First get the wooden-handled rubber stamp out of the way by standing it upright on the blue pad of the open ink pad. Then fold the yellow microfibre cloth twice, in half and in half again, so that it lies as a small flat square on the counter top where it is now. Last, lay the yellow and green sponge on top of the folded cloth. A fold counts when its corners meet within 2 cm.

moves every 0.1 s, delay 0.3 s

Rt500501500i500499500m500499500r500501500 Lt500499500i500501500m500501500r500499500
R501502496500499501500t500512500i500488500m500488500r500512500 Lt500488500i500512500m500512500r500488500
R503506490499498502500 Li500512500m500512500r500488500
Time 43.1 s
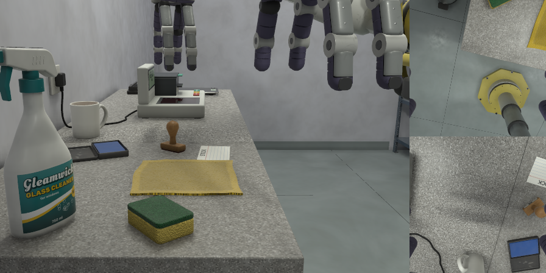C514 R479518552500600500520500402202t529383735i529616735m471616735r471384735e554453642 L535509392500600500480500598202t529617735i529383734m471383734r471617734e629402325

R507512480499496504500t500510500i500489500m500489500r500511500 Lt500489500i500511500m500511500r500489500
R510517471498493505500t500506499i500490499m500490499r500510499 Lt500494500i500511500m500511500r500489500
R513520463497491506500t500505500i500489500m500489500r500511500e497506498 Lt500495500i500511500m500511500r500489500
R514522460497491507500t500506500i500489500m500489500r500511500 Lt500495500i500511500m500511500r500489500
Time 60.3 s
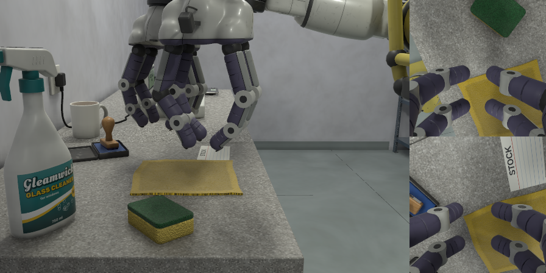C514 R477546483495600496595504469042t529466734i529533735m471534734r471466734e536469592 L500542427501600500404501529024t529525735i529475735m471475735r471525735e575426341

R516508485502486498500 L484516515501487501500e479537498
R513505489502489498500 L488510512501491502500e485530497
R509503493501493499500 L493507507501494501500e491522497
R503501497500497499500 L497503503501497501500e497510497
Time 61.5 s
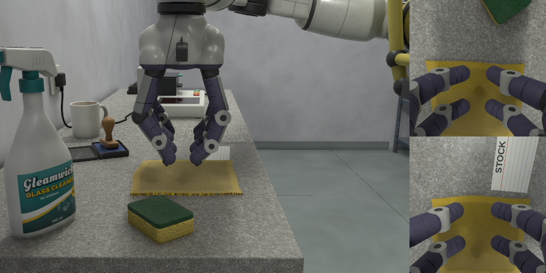C514 R489551474501600500600499502038t529468735i529531735m471532734r471468735e536472582 L489551438500600500400500498024t529525735i529475735m471475735r471525735e560444346

R500516499500499500500t500501500i500498500m500499500r500501500 L500515503e496510499
R500514499t500505499i500492498m500493498r500507498 L501513502e497508499
R500511499t500501500i500499500m500499500r500501500 L501512501e497507500
R500511500t500504499i500494498m500494498r500506498 L500512501e498507499
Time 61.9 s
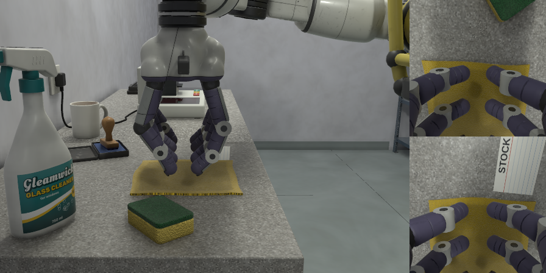C514 R488557474500600500600500503026t529475734i529526735m471526734r471474735e535475582 L489557439500600500400500497024t529525735i529475735m471475735r471525735e558448347

R500511500t500498501i500503501m500501501r500498501 L499511500e498506499
R500511500m500501501 L500510500500499500500e498506499
R500509500 L501508500e499503499
R501508500 L501508500e500502499
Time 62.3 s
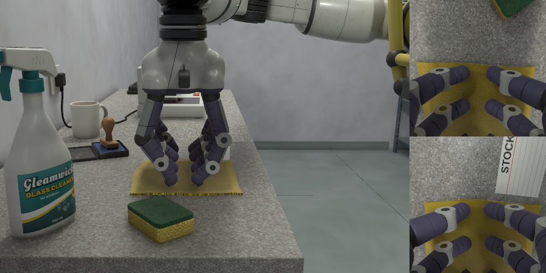C514 R488562474500600500600500503019t529477734i529522734m471523733r471478733e535477582 L490562440500600500400500497024t529525735i529475735m471475735r471525735e557451347

R500504500 Le501500499
hold
Rm500501500
hold
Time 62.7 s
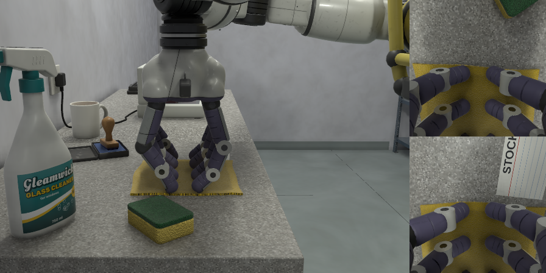C514 R488565473500600500600500503023t529475735i529524734m471524734r471475734e535479582 L490565440500600500400500497023t529525735i529476734m471476734r471525735e556453347

Rt500506499i500496500m500496500r500504500 L500503499t500495500i500505500m500505500r500495500
hold
Rt500505500i500495500r500504500 Lt500495500r500495500
Rt500504500i500496500m500496500r500504500 Lt500495500i500505500m500505500r500495500
Rt500504500i500496500m500496500r500504500 Lt500495500i500504500m500505500r500495500
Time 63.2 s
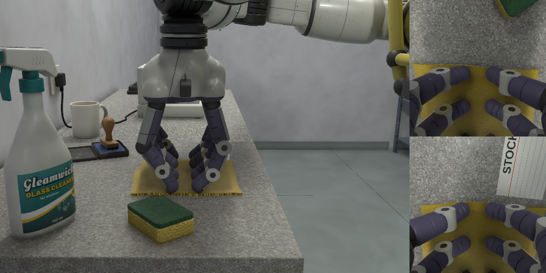C514 R488565473500600500600500503022t529476735i529524734m471524734r471476734e535479582 L490565440500600500400500497022t529524735i529476734m471476734r471524735e556453347

R500503501t500504500i500496500r500504500 Lt500495500i500504500r500495500
Rt500504500i500496500m500496500r500504500 Lt500495500i500504500m500505500r500495500
Rt500504501i500496501m500496501r500504501 L500503499500500500500t500495500i500504500m500505500r500495500
Rt500504501i500496501r500504501 L500504499t500495500i500504500r500495500
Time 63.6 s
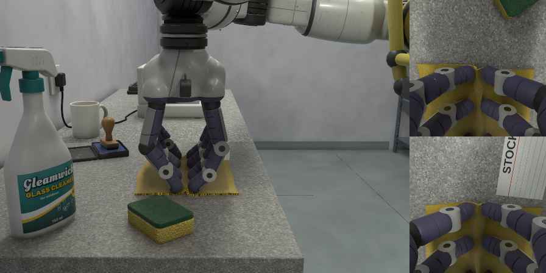C514 R488565473500600500600500503008t529484734i529517734m471518734r471482734e535479582 L490565440500600500400500497007t529516734i529483734m471483734r471517735e557453347

Rt500505500i500496500m500496500r500505500 Lt500495500i500505500m500505500r500495500
Rt500507499i500494499m500495499r500506499 Lt500499500m500505500r500495500
Rt500502499i500498499m500494500r500506499 L500504499t500499499i500501500m500506500r500494500
Rr500506499 L500504499t500497499i500503499m500502499r500497499
